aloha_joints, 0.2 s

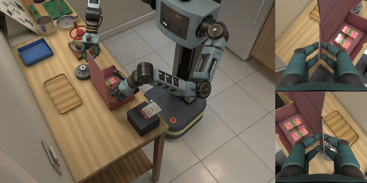R joints 116 56 -112 111 -90 49 -82, 559 -154 155, 51 35 -79, 70 -70 14, 0, tips 19 -6 130, 19 7 130, -19 7 131, -19 -6 131. L joints 54 24 -27 92 -121 92 -116, 598 108 156, 39 -48 -79, -87 -48 -13, 0, tips 19 6 131, 19 -7 131, -19 -7 131, -19 7 131. Torso joints 643. Base. Camera 940 683 1070, -38 -46 -81, -75 66 -2
[0.947, 0.418, -0.474, 1.607, -2.105, 1.609, -2.027, 0.00, 0.019, 0.006, 0.131, 0.019, -0.007, 0.131, -0.019, -0.007, 0.131, -0.019, 0.007, 0.131, 2.021, 0.986, -1.947, 1.929, -1.571, 0.855, -1.424, 0.00, 0.019, -0.006, 0.130, 0.019, 0.007, 0.130, -0.019, 0.007, 0.131, -0.019, -0.006, 0.131, 0.643, 0.000, 0.000, 0.000]

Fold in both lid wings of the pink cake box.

[0.874, 0.424, -0.474, 1.758, -2.226, 1.594, -1.762, 0.00, 0.019, -0.003, 0.127, 0.019, 0.006, 0.125, -0.019, 0.007, 0.124, -0.019, -0.004, 0.125, 2.050, 0.961, -1.973, 2.028, -1.771, 0.891, -1.005, 0.00, 0.019, 0.000, 0.128, 0.019, -0.004, 0.125, -0.019, -0.005, 0.125, -0.019, 0.006, 0.125, 0.643, 0.000, 0.000, 0.000]
